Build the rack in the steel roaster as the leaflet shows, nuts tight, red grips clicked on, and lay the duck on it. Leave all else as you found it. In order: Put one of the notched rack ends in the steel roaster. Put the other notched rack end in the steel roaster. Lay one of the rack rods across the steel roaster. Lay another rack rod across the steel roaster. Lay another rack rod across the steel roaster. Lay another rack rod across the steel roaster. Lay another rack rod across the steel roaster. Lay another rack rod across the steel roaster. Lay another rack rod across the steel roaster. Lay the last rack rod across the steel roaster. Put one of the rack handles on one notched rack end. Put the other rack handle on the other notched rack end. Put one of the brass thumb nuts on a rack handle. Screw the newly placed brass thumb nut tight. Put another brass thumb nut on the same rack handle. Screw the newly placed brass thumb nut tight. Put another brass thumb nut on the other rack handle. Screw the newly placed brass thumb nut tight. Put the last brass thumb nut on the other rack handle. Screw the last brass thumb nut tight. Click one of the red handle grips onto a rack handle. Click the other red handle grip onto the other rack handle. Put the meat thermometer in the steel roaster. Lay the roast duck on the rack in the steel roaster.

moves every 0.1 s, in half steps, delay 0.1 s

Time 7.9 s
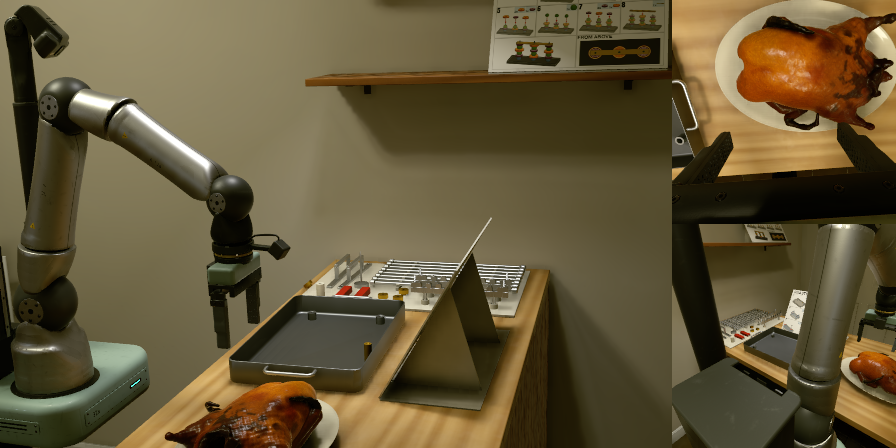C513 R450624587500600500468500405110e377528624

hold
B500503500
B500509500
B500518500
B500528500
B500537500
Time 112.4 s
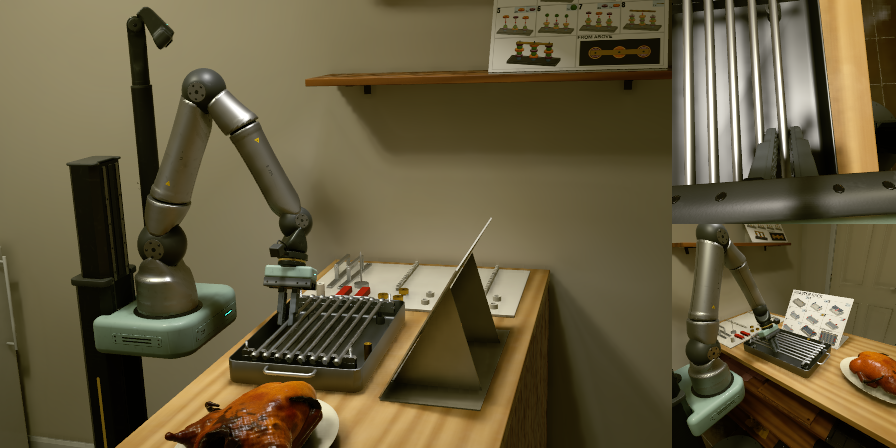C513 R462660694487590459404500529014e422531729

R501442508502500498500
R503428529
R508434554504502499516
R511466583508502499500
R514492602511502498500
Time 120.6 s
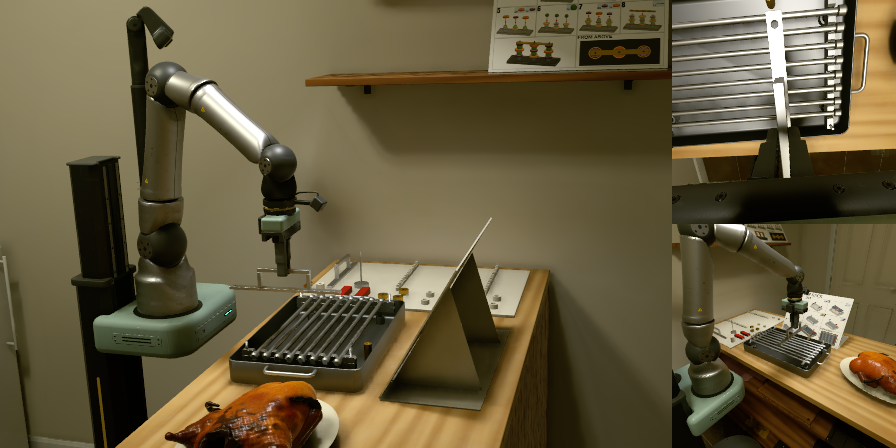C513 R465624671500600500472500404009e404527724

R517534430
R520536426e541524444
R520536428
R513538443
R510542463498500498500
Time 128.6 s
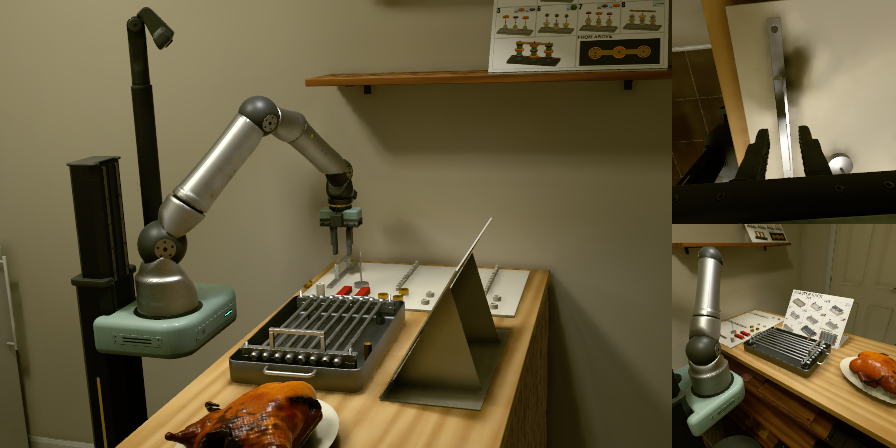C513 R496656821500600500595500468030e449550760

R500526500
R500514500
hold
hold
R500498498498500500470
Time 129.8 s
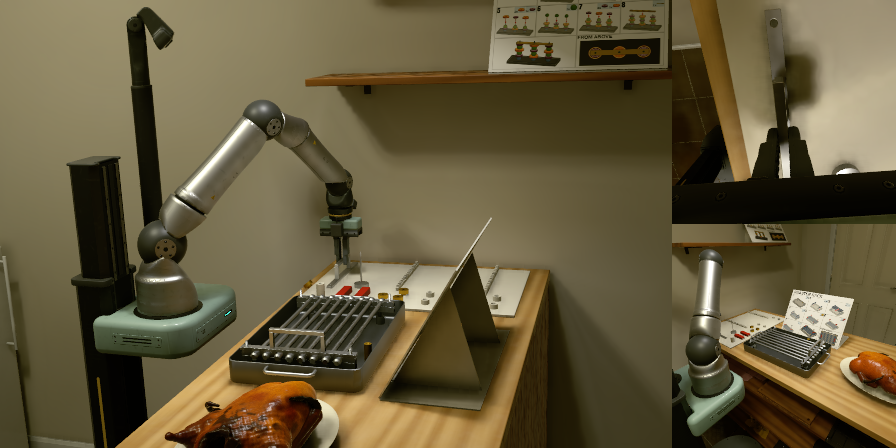C513 R496662821500600499595500468009e451552761

R496444473500518500500
R496448459500530500500
R496450451500534500500
R494452446500534500500
R494450446500534500500
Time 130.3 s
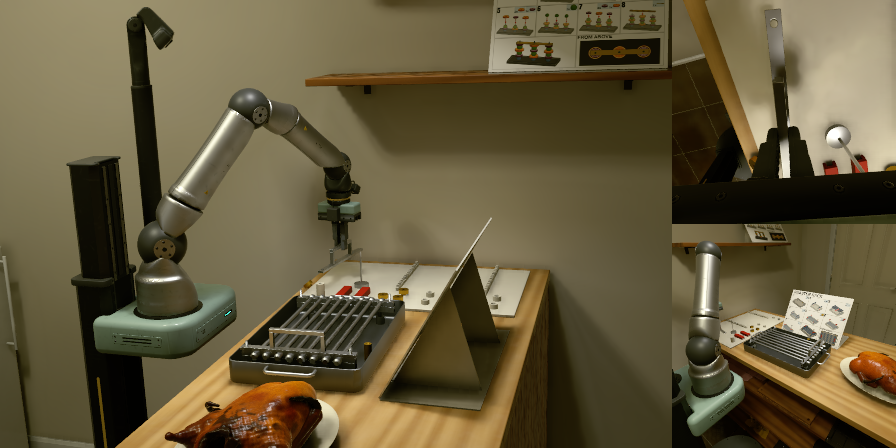C513 R495648813500600499587499451009e443544755

R494450448500534502500
R494454446500534502500
R495458441500536500500
R494460438500536500500
R494464436500534500500
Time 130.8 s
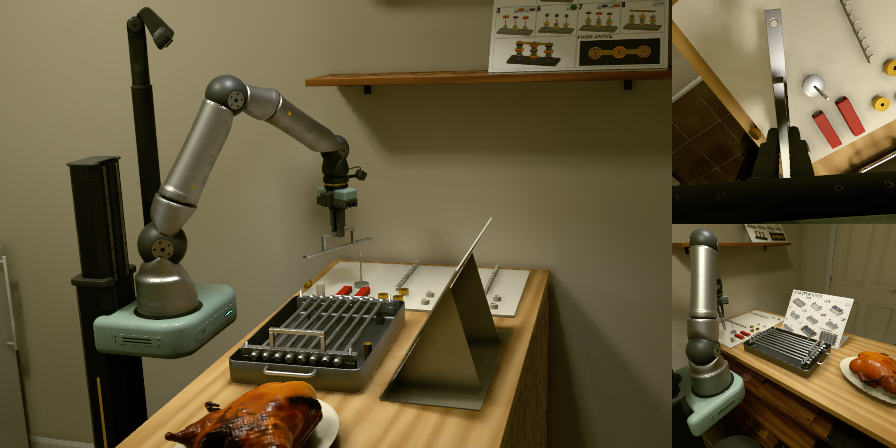C513 R494635798500600500565500424009e430535747

R494470438500534500500
R493476442500534500500
R494482448498536502500
R495486455498536502500
R497490455500534500500
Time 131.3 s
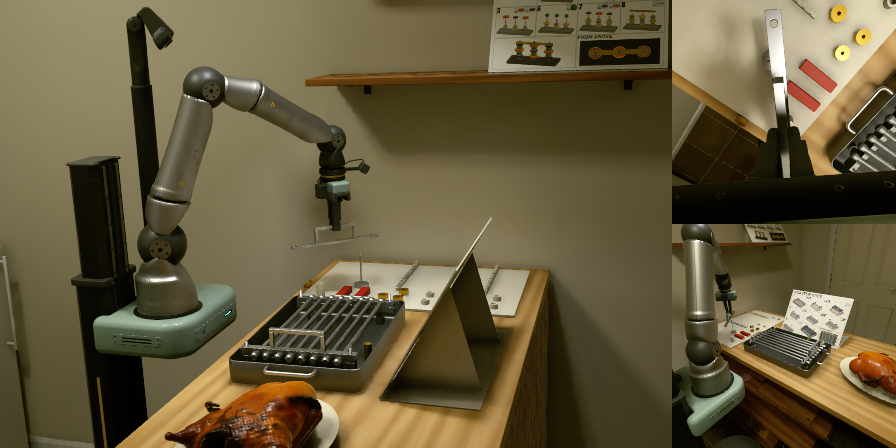C513 R492627781500600500536500407009e420530742

R495490455500534500500
R495490455500534500500
R495494453500534500500
R496494451500536500500
R495494453500534500500
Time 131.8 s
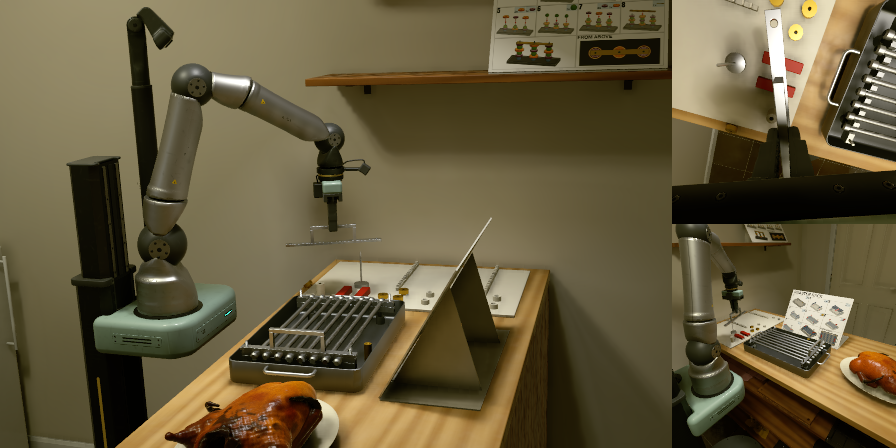C513 R490625768500600500503500400009e414528740

R495496453500532500500
R497498457500528500500
R497498467500522502500
R498498477500516502500
hold
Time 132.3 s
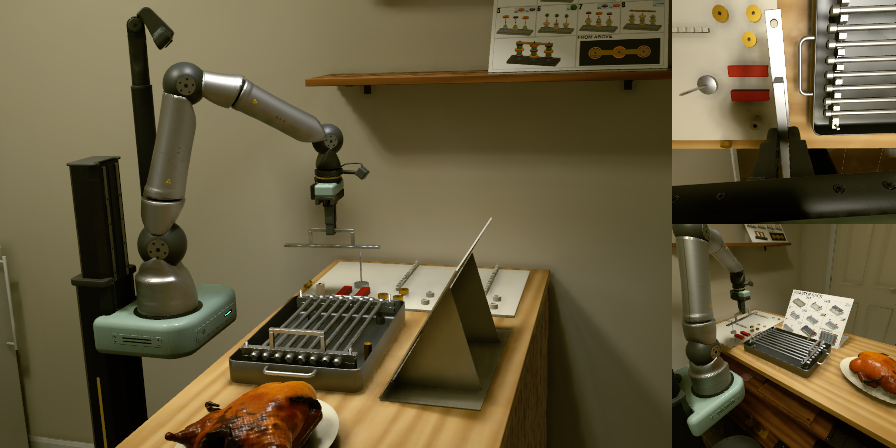C513 R489624756499600500475500403009e410527738

R498500498
hold
hold
R505508481
R511518459498500498500
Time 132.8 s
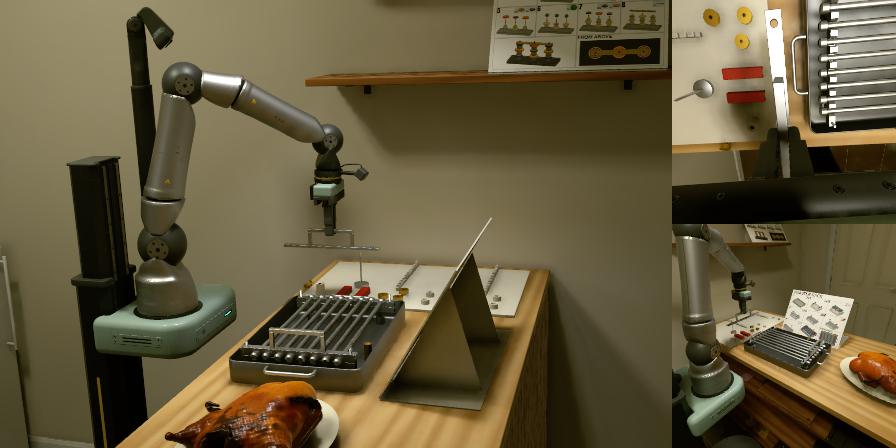C513 R489624755499600500472500404009e409527738

R516528440
R519532430
R520536424
R518536426498502500500
R513538441
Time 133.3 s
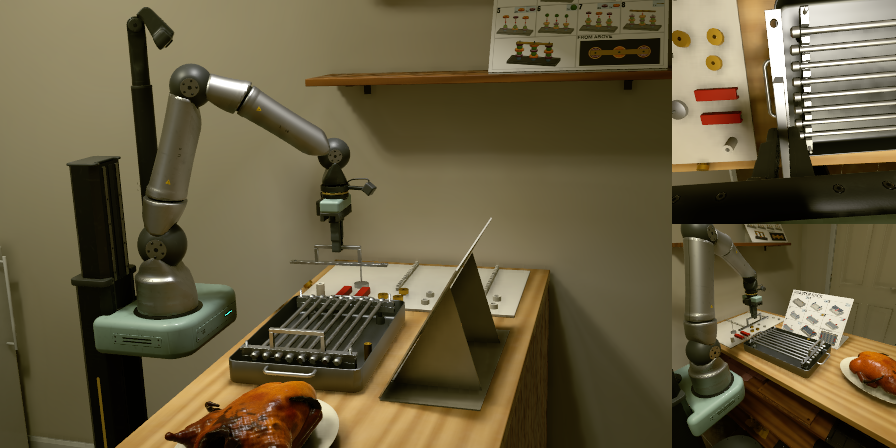C513 R493632739500600500472499404009e415529734

R510540461
R505540481
R501536492
R500522498
hold
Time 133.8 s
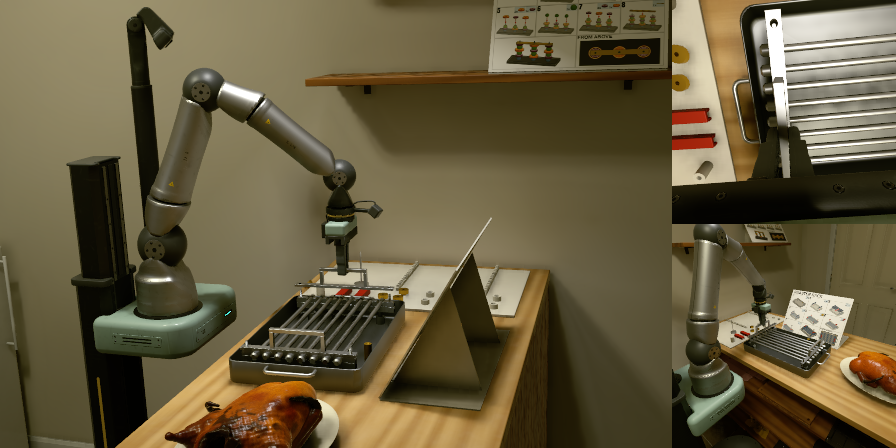C513 R496643729500600499471499404009e422531732

hold
hold
R500502500
R500504500
R500508500
R500510500
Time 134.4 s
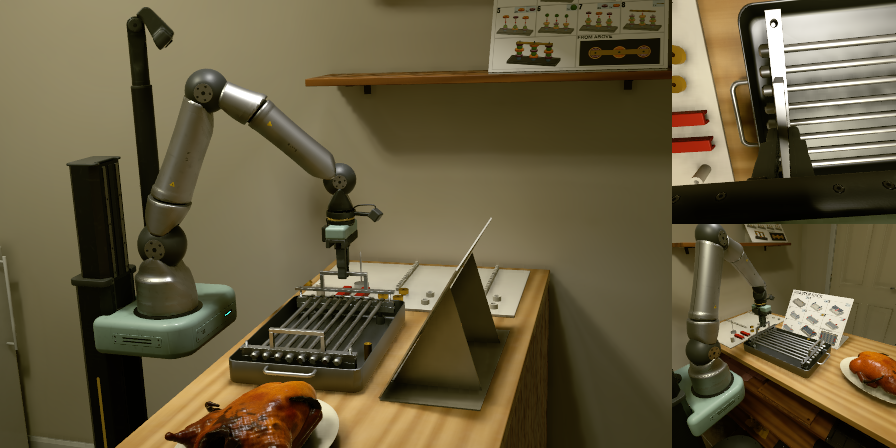C513 R496644729500600499471499404009e423531731

R500508500
R500508502
R500508502
R500508500
R500508500
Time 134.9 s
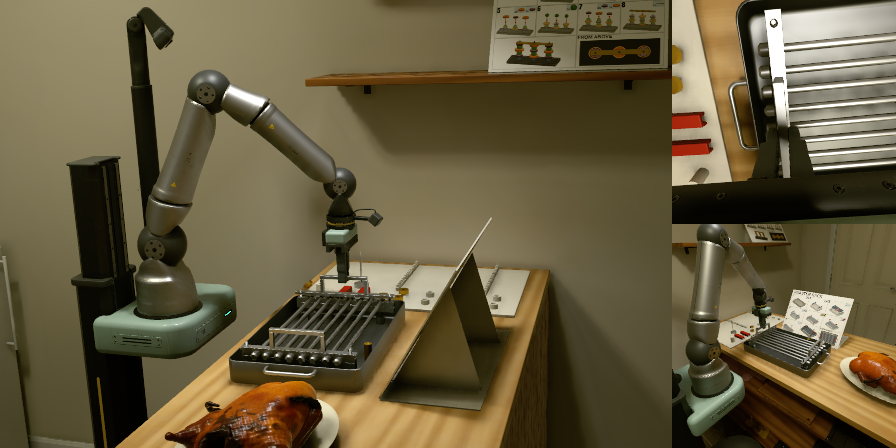C513 R496647729500600499471499404009e425532731

R500510500
R500510500
R500508500
R502508500
hold
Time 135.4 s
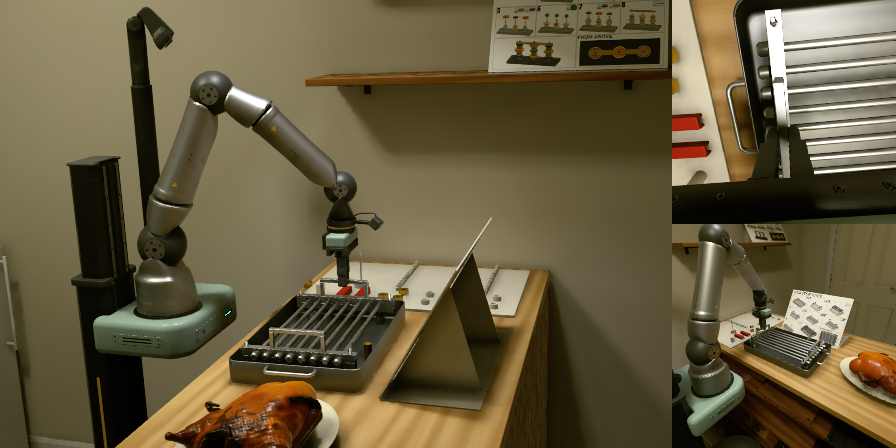C513 R496649729499600499471499404009e426533731

R502500500500500500500
hold
R500500500
hold
hold
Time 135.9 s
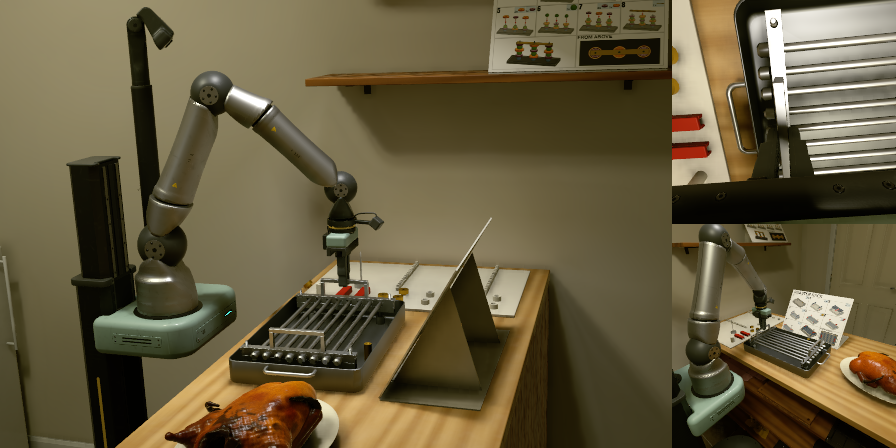C513 R496649729499600499471499404009e426533731

hold
R500500500500500500517
hold
hold
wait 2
R500484500
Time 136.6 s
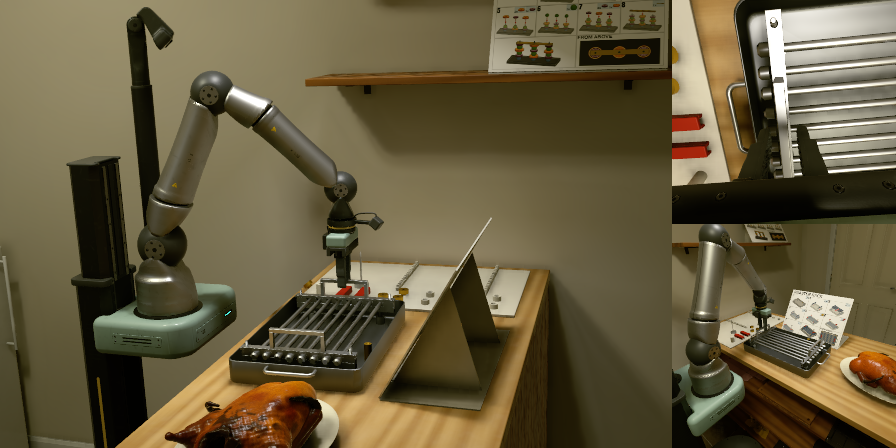C513 R496649729499600499471499404026e426533731

R500460500
R493446517499500496500
R481446542496500487516
R471460566493500481500
R467480582492500476500
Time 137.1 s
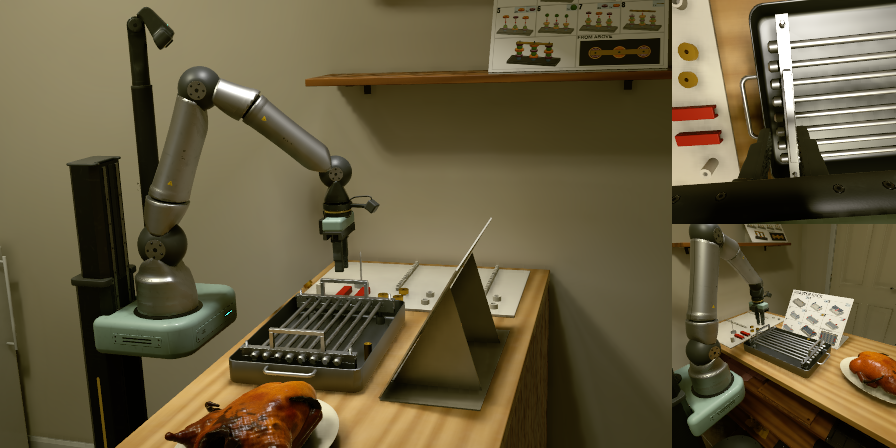C513 R495640732502600498471499404026e417529734

R463496589494502475500
R463502589494502475500
R463510589494500477500
R463520589494500477500
R464528585494502477500
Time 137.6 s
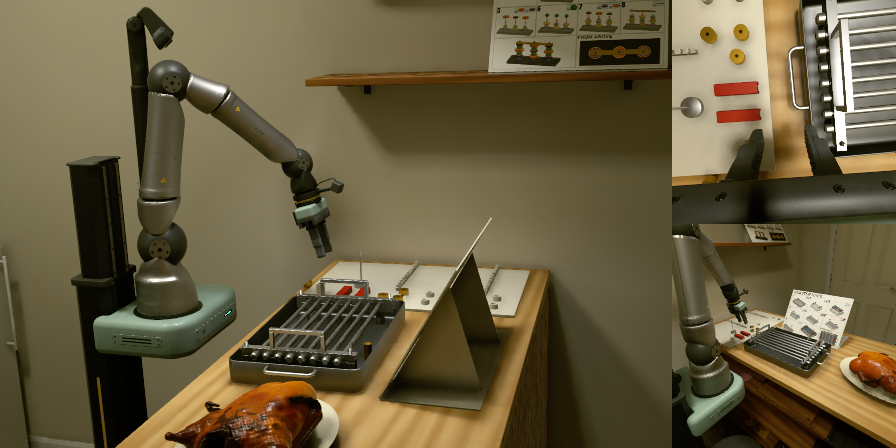C513 R484637758527596490470499405042e400526739

R464536583494502477500
R465542581492502474500
R467544580492502474500
R469544580494502475500
R469548578494502475500
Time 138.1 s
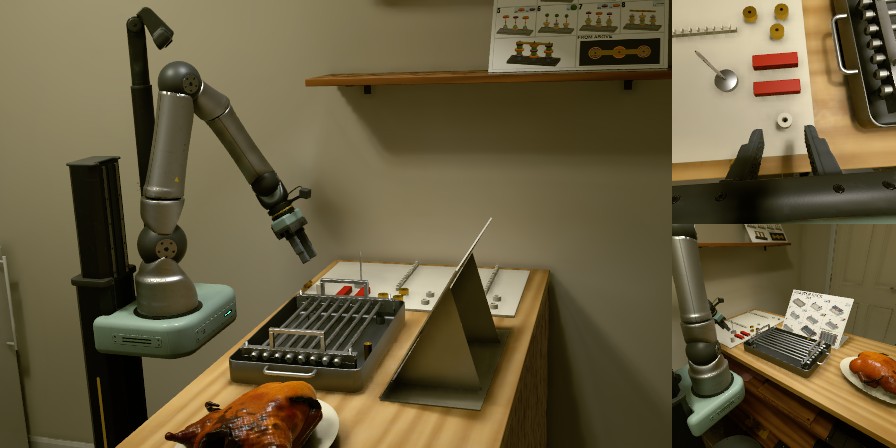C513 R474647781549586482469498405042e407527747

R470548574496500477500
R473546569495500479500
R477538553497502483500
R484530540498502488500
R490518523
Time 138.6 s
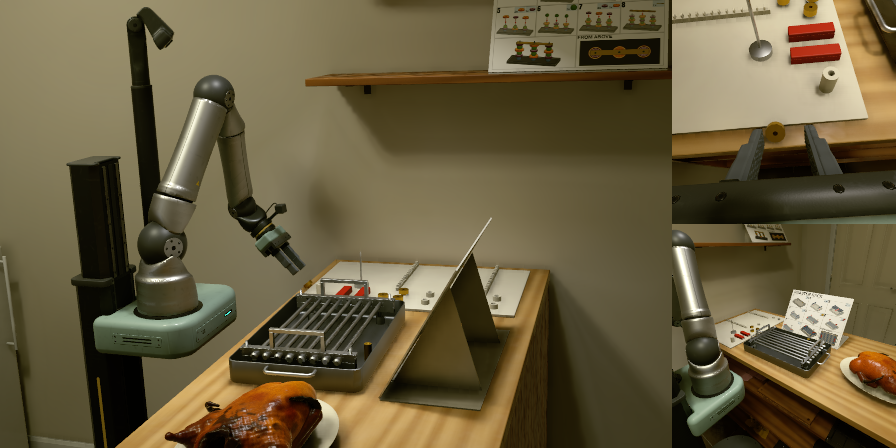C513 R467659799564574478468499405042e423538769

R497506508498500498500
R500500500
hold
hold
R509508497500500498500
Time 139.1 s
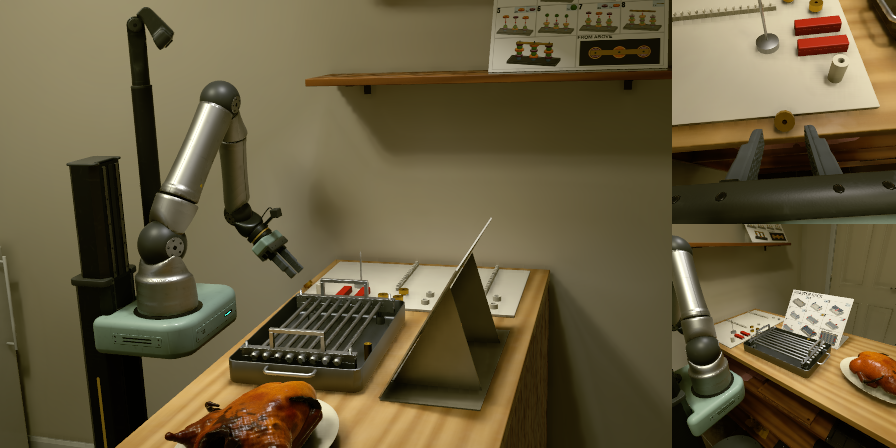C513 R465662803567570477468500405042e424541774

R520520491499500494500
R526526490497500491500
R526524490
R524522492499500496500
R522520491
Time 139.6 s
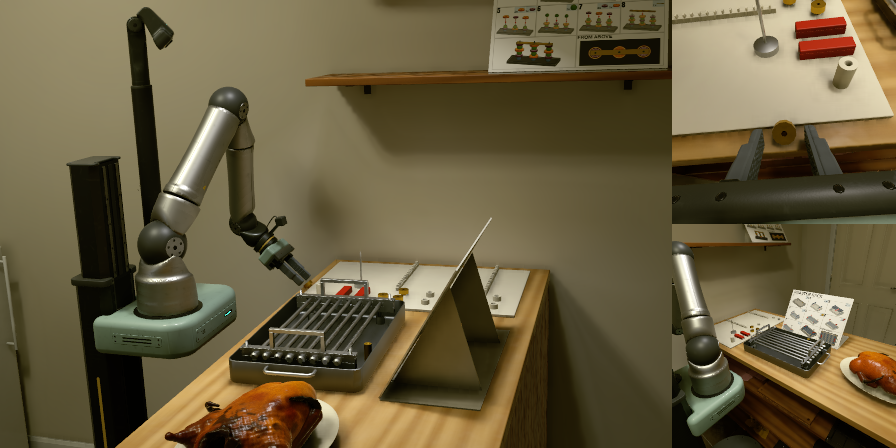C513 R471667801570567476468500405042e429545778

R515514496
hold
hold
R500500500500500500460
R500500498500500500460
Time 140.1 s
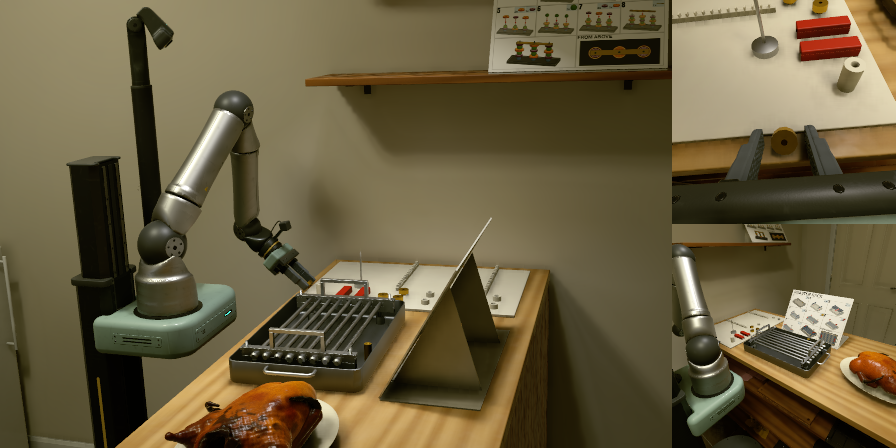C513 R473670800571566476468500405042e432547780

R500500500500500500463
R500500500
hold
hold
R500472498
R501446494502500502500
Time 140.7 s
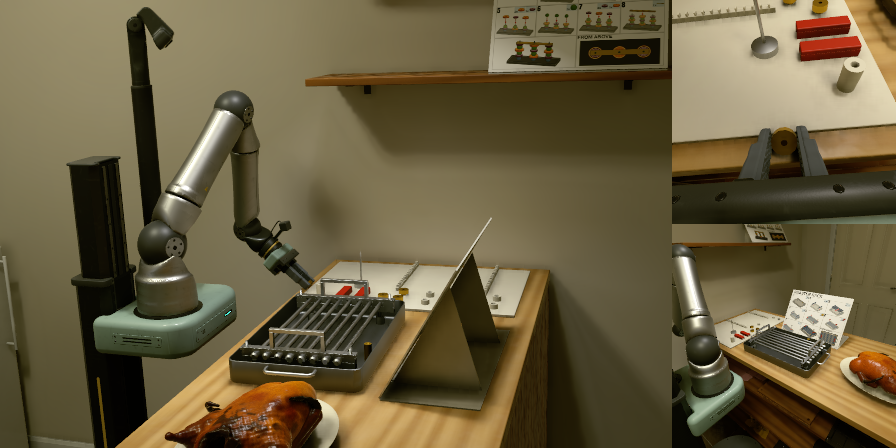C513 R473669800571566476468500405025e432547780

R500442478504498511500
R501452458507498521500
R502466439509498530500
R501478431511498534500
R501482427510498536500
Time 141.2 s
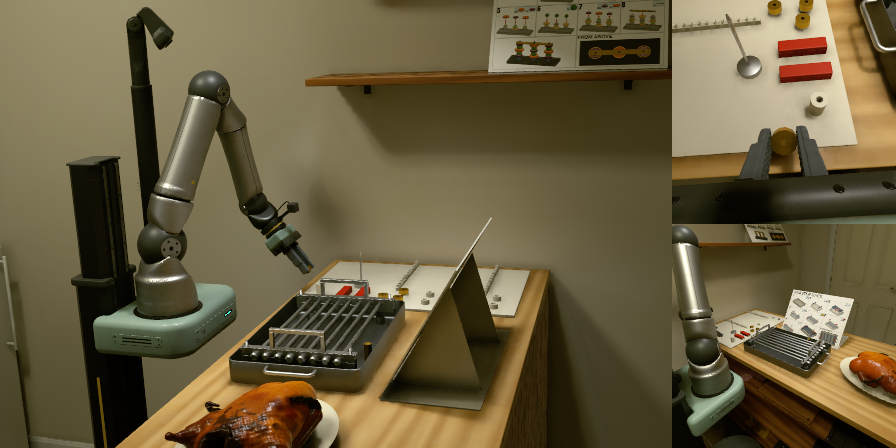C513 R473656789558579481469500405025e420534760

R499480427510498536500
R501480433509498534500
R500482437507496532500
R500484435507496532500
R500482435509498532500
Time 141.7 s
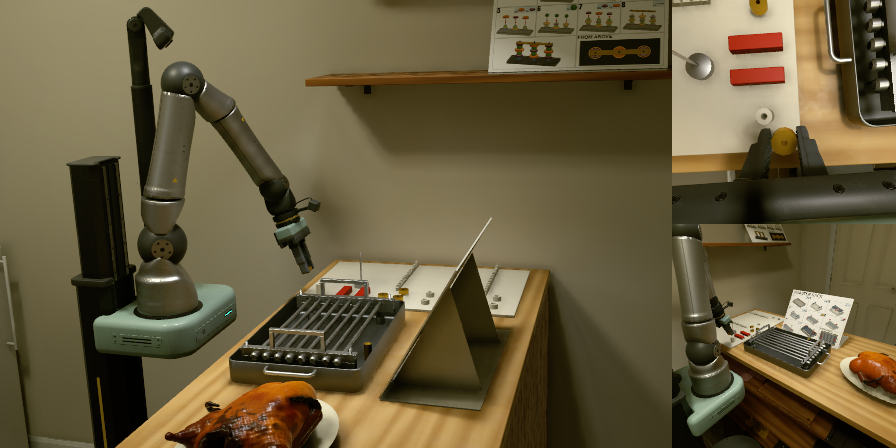C513 R474651770530595490471499404025e408527743

R498480435509498532500
R497478433511496534500
R497478429510496536500
R499478429510496538500
R499478433508496536500
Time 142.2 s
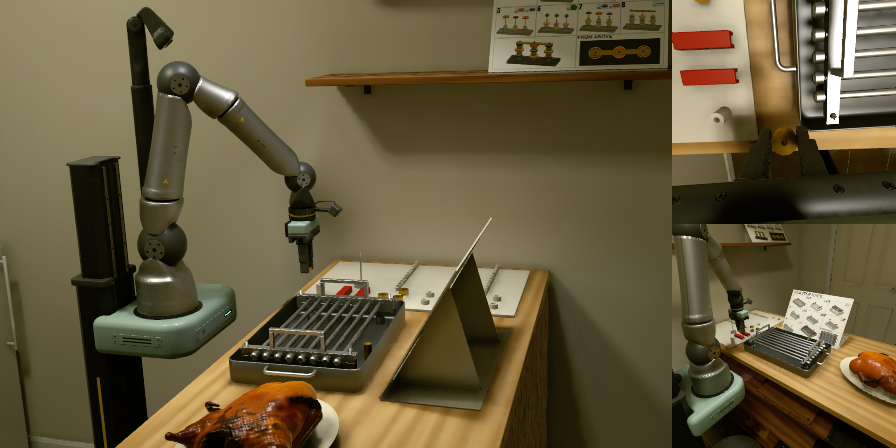C513 R473645751498600501473500404025e407527736

R498478437507496532500
R498482447506498525500
R500488462505498519500
R500492478502500511500
R499496492499500504500
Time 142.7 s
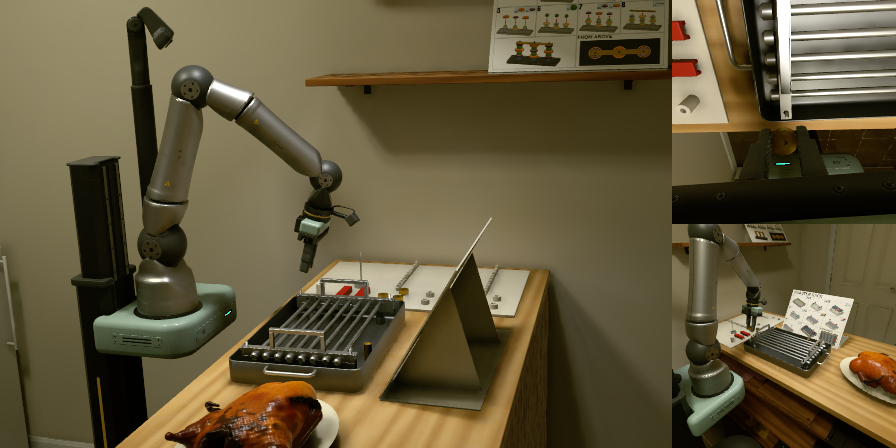C513 R473640737475597507475500403025e416529730

hold
hold
hold
R496500501497500491500
R491500503495500481500
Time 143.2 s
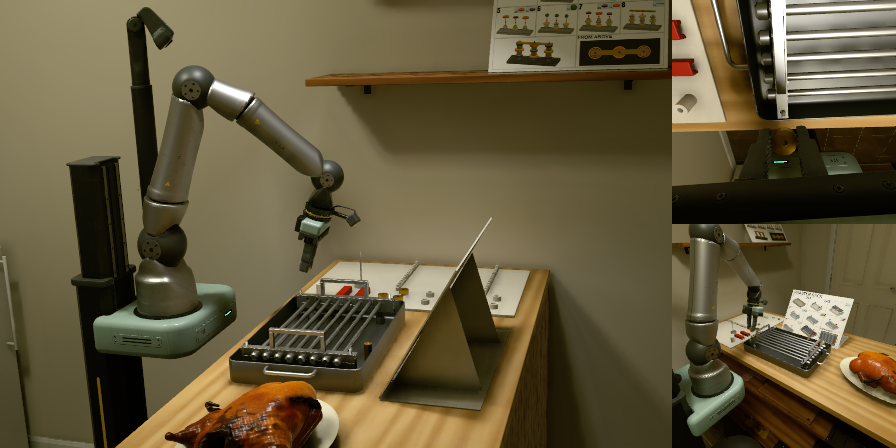C513 R473640736473596507475500403025e416529730

R487498504492500472500
R487498504493498468500
R487498504493498467500
R487498504491500468500
R489498502492500474500
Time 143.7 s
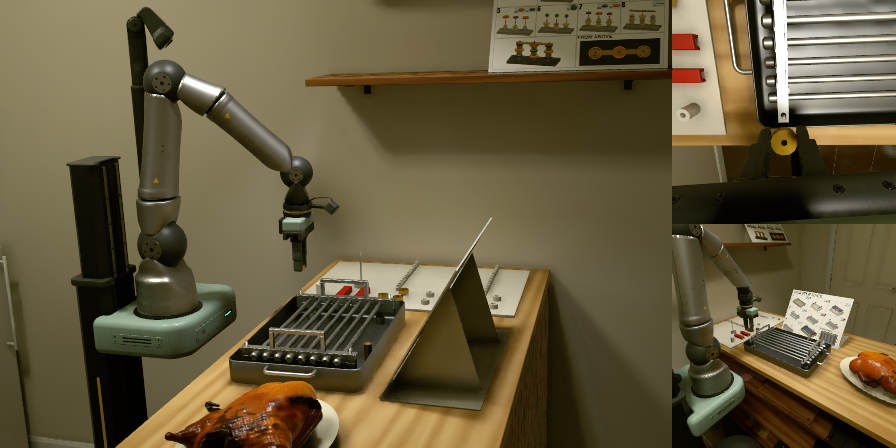C513 R470640737498600500476500403025e399526736

R494498501497500483500
R498498500499500492500
hold
hold
R506524499
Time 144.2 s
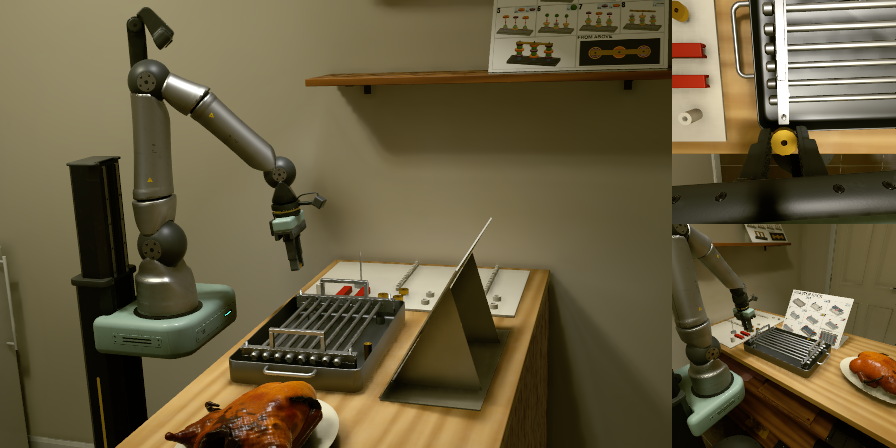C513 R468639737513599497476500403025e390525739

R511548498
R509554497
R504544499
R500526500
R500508500
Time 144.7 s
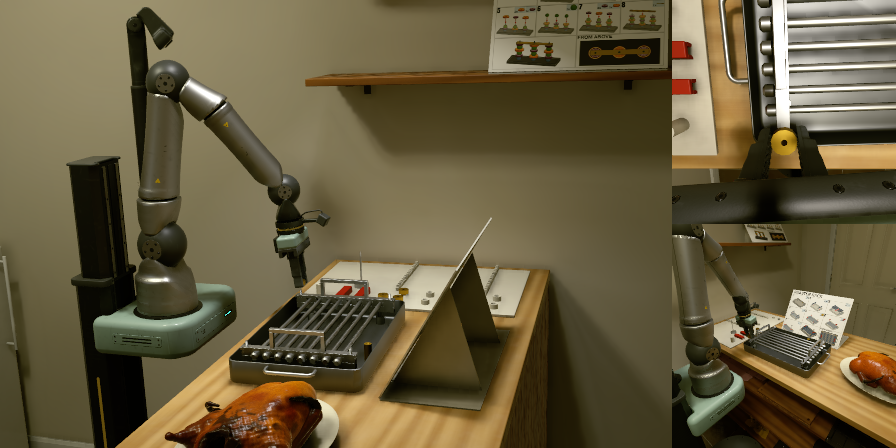C513 R470651737512599497476500403025e401526735

hold
hold
hold
R500504500
R500508500498500500500
R500510500
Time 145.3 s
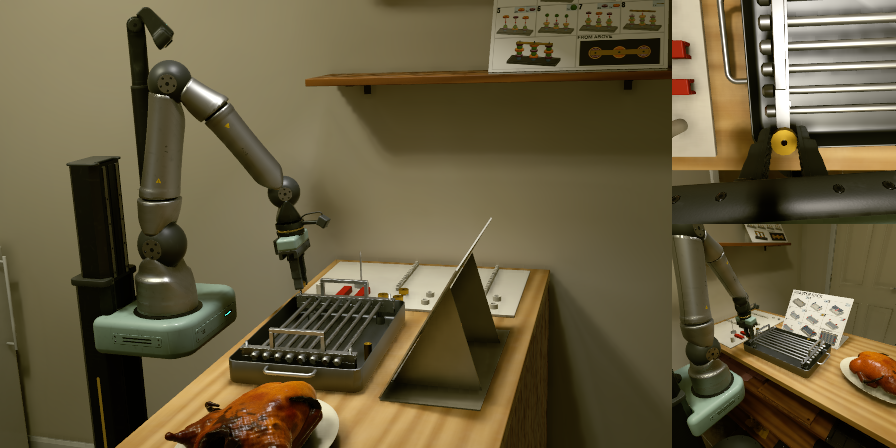C513 R470651737513599497476500403025e402526735

R500512500
R500512500
R500510500
hold
R500500500
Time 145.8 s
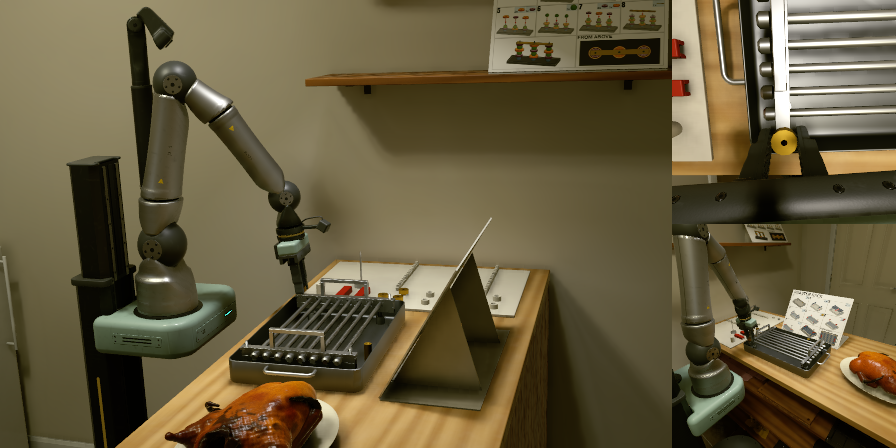C513 R470654737513599496476499403025e405526735

hold
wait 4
R500500500500500500510
hold
hold
hold
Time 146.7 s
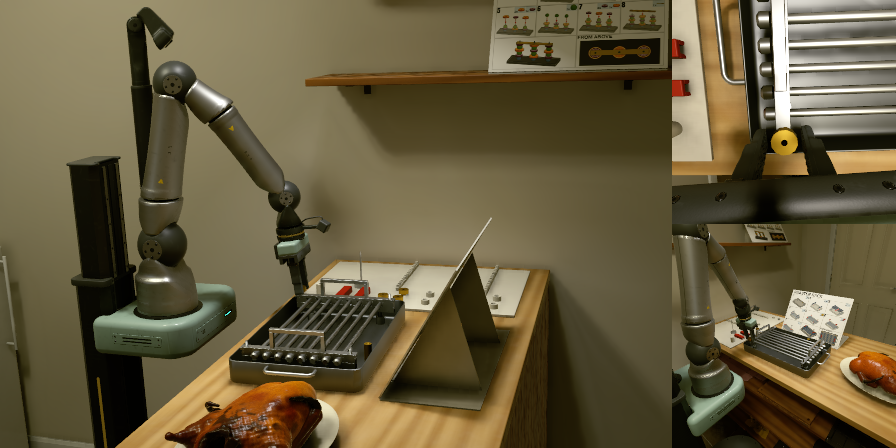C513 R470654737513599496476499403035e405526735

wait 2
R498500502503500509500
R496500501505500517500
R498500500505500517500
R496500501504500515500
R498500502503500509500
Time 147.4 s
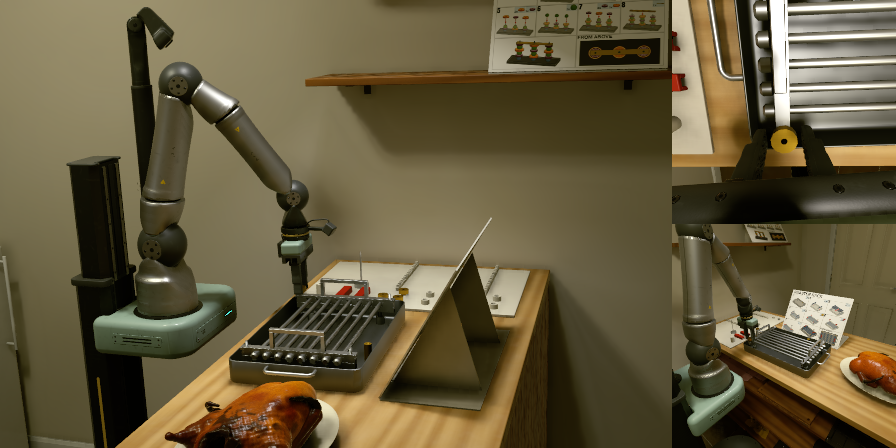C513 R470654737502600499476500403035e408527733

hold
hold
hold
R500502500
R500502498500496500500
R500500498500476500500
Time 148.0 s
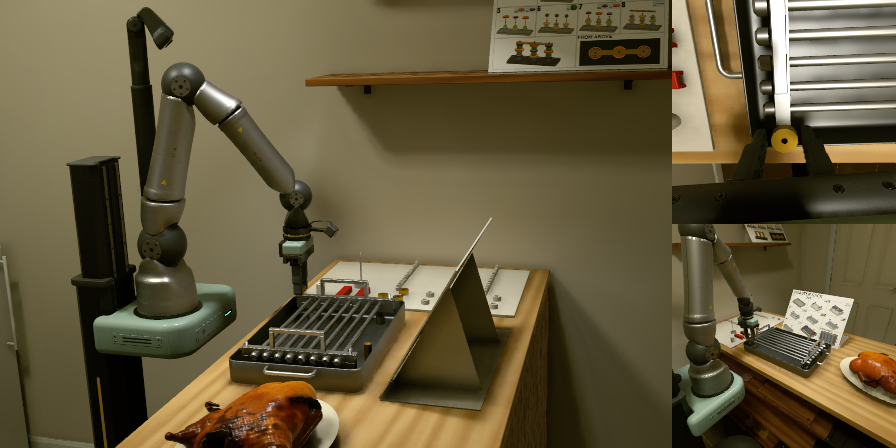C513 R469654737500600500476500403035e410527733

R500500500500452500500
R500500500500426500500
R500500500500408500500
R500500500500400500500
R500500500498400500500
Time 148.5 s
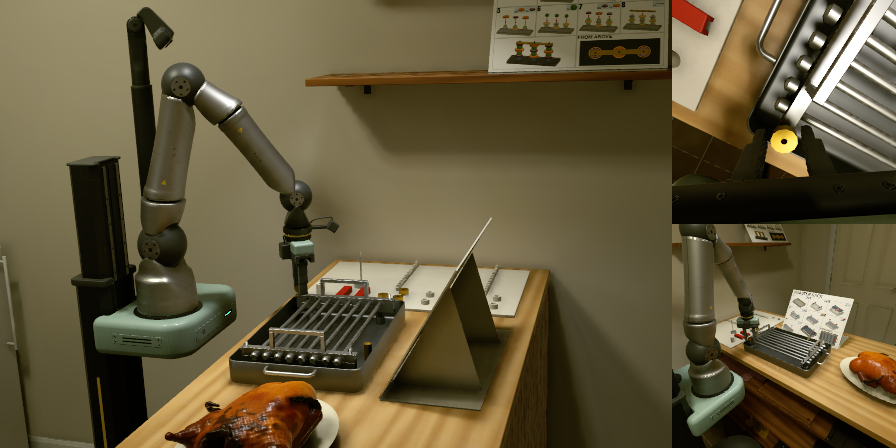C513 R470654737500600500539500408035e410527732

R500500500500400500500
R500500500500398500500
R500500498500398500500
R500500500500400500500
R500500500500400500500
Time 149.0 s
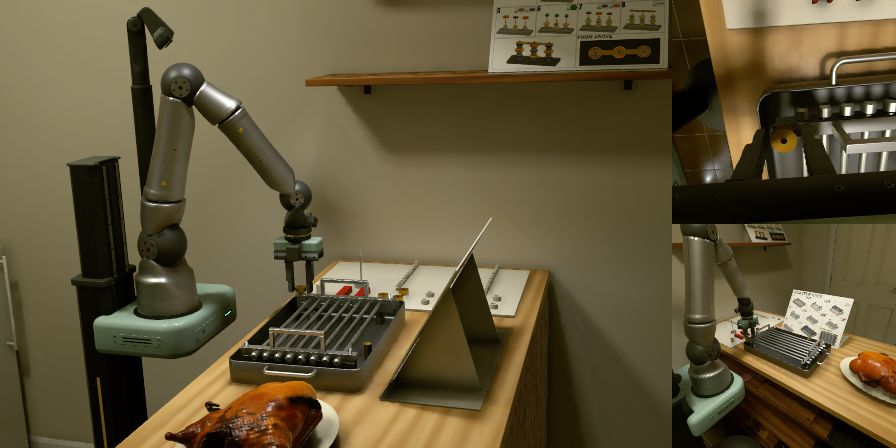C513 R470654737500600500596500471035e410527731

R500500500500398500500
R500500500500398500500
R500500500500402500500
R500500500500420500500
R500500500500440500500
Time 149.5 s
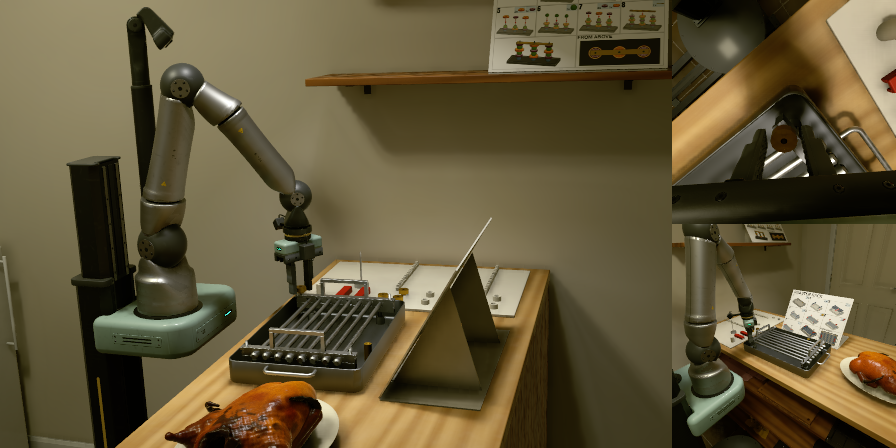C513 R470654737500600500573500568035e410528729

R500500500500466500500
hold
hold
R500500500500502498465
R500502500
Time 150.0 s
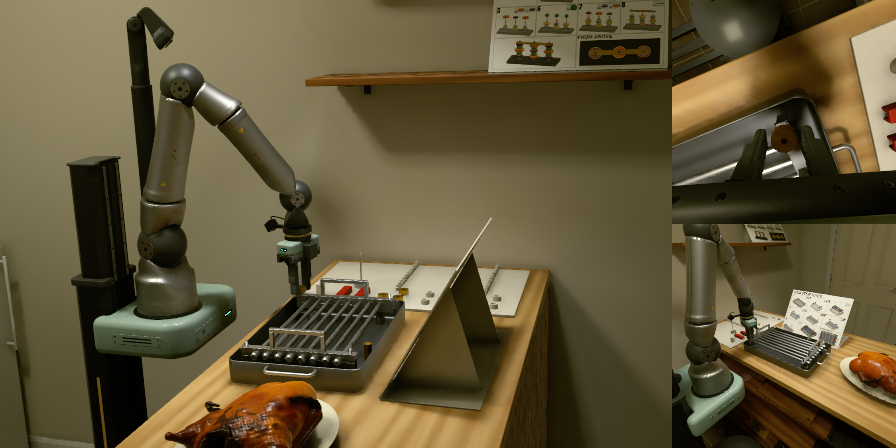C513 R470654737500600500557500582033e410528728

R500502500500500500500
hold
R500502500500504500500
R500502500500526500500
R500502500500552500500
R500502500500578500500
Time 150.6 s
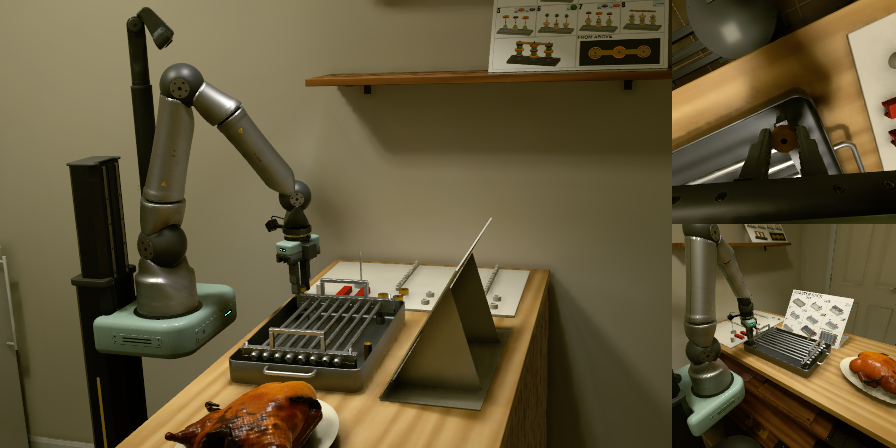C513 R470654737501600500564500577026e410528729

R500502500500598500500
R500502500500606500500
R500502500500608500500
R500502500500608500500
R500502500502608500500
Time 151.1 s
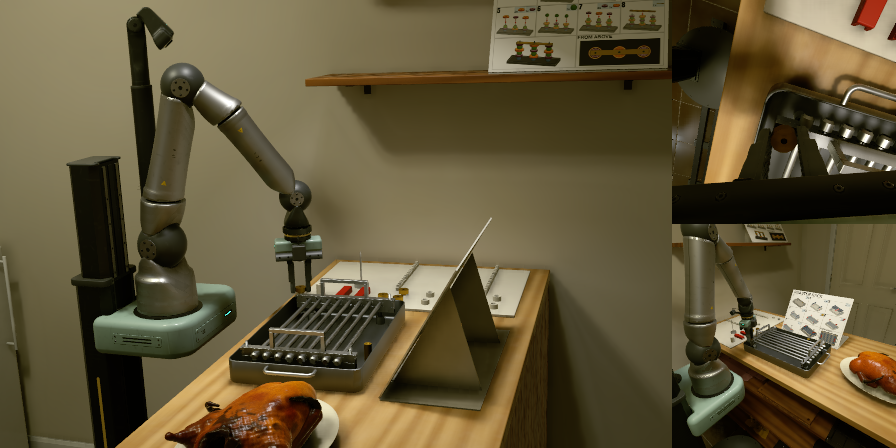C513 R470654737500600499600500509026e410527730

R500502500502610500500
R500502500500610500500
R500500500500608500500
R500500500500608500500
R500500500500608500500
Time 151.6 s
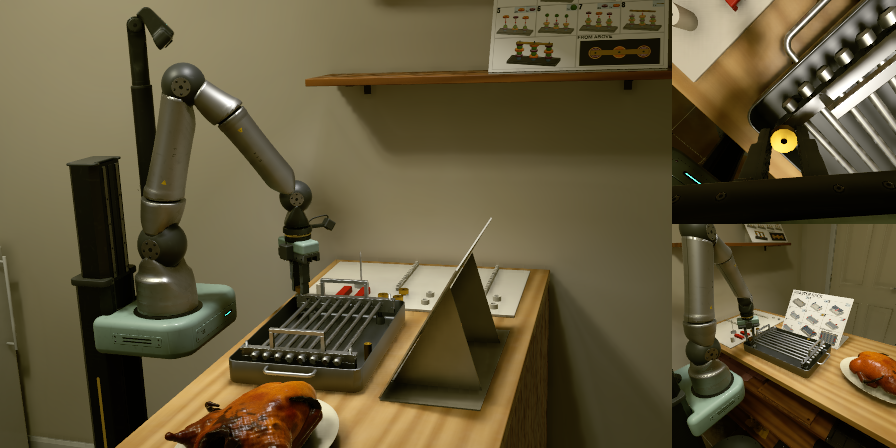C513 R469654737500600500550500413026e410527732

R500500500500608500500
R500500500500606500500
R500500500500606500500
R500500500500606500500
R500500500500606500500
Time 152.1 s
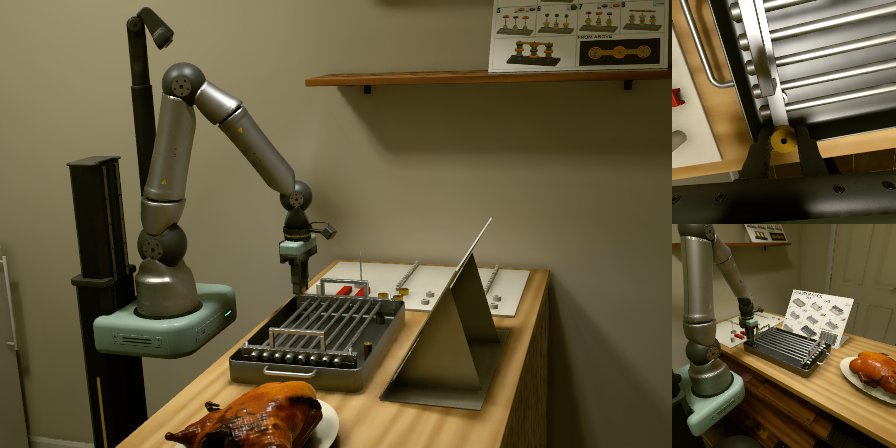C513 R469654737499600500451500413026e410527733

R500500500500608500500
R500500500500608500500
R500500500500606500500
R500500500500606500500
R500500500500606500500
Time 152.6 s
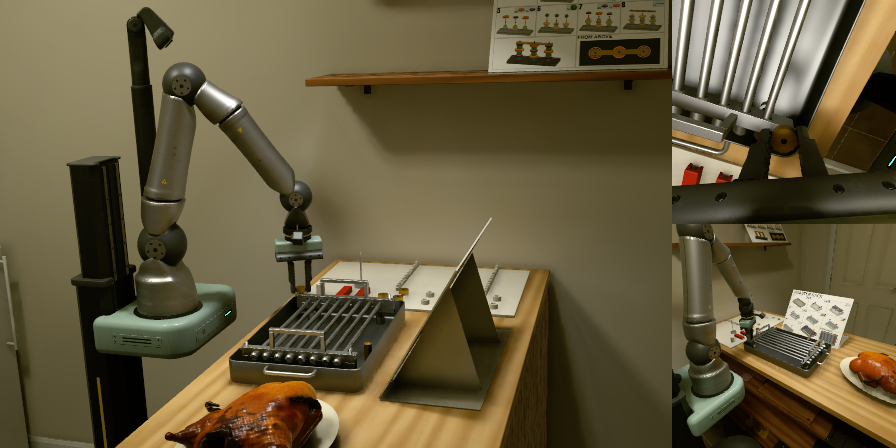C513 R470654737500600501400500497026e410527735

R500500500500608500500
R500500500500608500500
R500500500500604500500
R500500500500586500500
R500500500500564500500
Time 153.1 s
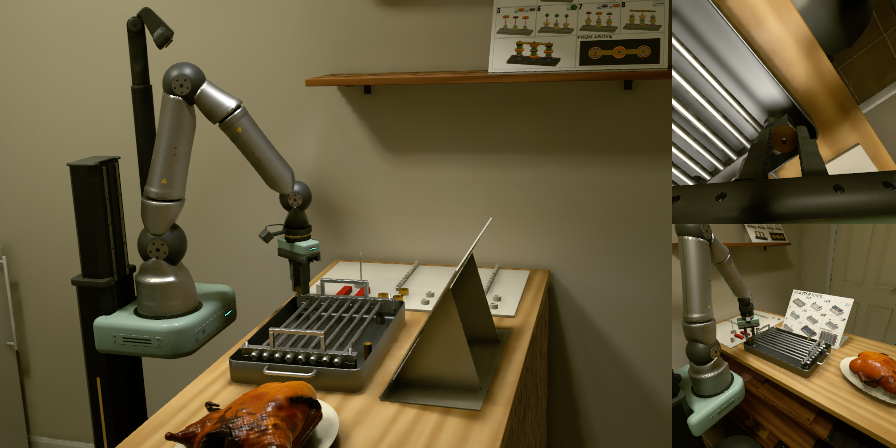C513 R470654737500600500445500584026e410527736

R500500500500534500500
R500500500500510500500
hold
hold
R500500500500500500510
